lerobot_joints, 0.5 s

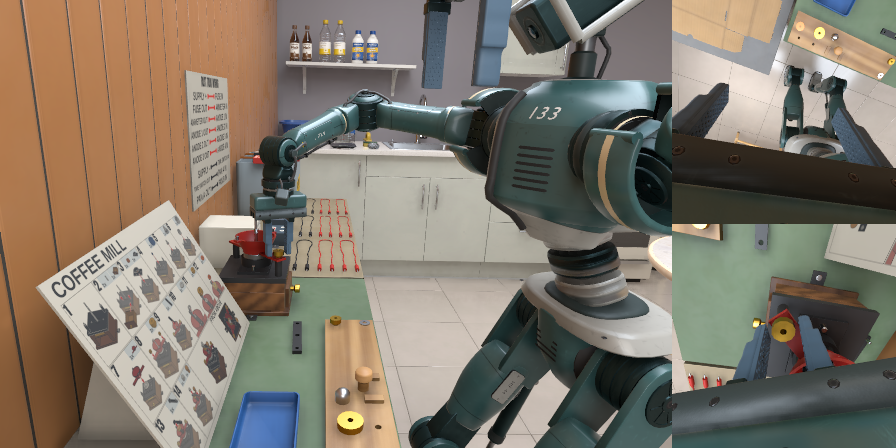R joints 100 47 -113 94 -84 74 -61, 496 -253 908, 1 0 -100, 96 27 1, 31. L joints 145 53 -104 101 -51 113 -128, 350 261 1248, 0 0 -100, 0 -100 0, 110. Torso joints 388. Base. Camera 533 688 1224, -16 -95 -26, -99 16 3
{"right_j1.pos": 100.0, "right_j2.pos": 46.6, "right_j3.pos": -112.7, "right_j4.pos": 93.5, "right_j5.pos": -84.3, "right_j6.pos": 74.2, "right_j7.pos": -60.7, "right_grip.pos": 29, "left_j1.pos": 145.0, "left_j2.pos": 52.9, "left_j3.pos": -104.1, "left_j4.pos": 100.6, "left_j5.pos": -51.1, "left_j6.pos": 113.2, "left_j7.pos": -128.2, "left_grip.pos": 100, "t1.pos": 388.3, "forward.pos": 0.0, "left.pos": 0.0, "turn_left.pos": 0.0}

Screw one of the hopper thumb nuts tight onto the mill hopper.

{"right_j1.pos": 99.0, "right_j2.pos": 46.9, "right_j3.pos": -111.4, "right_j4.pos": 93.5, "right_j5.pos": -84.9, "right_j6.pos": 74.6, "right_j7.pos": -122.7, "right_grip.pos": 29, "left_j1.pos": 145.0, "left_j2.pos": 52.9, "left_j3.pos": -104.1, "left_j4.pos": 100.7, "left_j5.pos": -51.1, "left_j6.pos": 113.1, "left_j7.pos": -128.1, "left_grip.pos": 100, "t1.pos": 389.1, "forward.pos": 0.0, "left.pos": 0.0, "turn_left.pos": 0.0}
